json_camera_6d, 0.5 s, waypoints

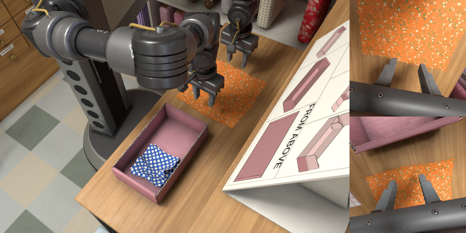R 93 -56 1027, 8 56 83, -79 -47 39, 45. L 212 -190 1108, 8 56 83, -79 -47 39, 44. Base. Camera 887, -8 -56 -83
{"right": {"position": [0.093, -0.056, 1.027], "rotation": [-0.603, 0.687, -0.405, -0.794, -0.468, 0.389], "gripper": 0.045}, "left": {"position": [0.212, -0.190, 1.108], "rotation": [-0.604, 0.685, -0.407, -0.793, -0.468, 0.390], "gripper": 0.044}, "base": [0.000, 0.000, 0.000]}

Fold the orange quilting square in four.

{"right": {"position": [0.094, -0.050, 1.035], "rotation": [-0.603, 0.688, -0.404, -0.794, -0.467, 0.389], "gripper": 0.045}, "left": {"position": [0.213, -0.184, 1.118], "rotation": [-0.602, 0.687, -0.408, -0.795, -0.466, 0.389], "gripper": 0.044}, "base": [0.000, 0.000, 0.000]}
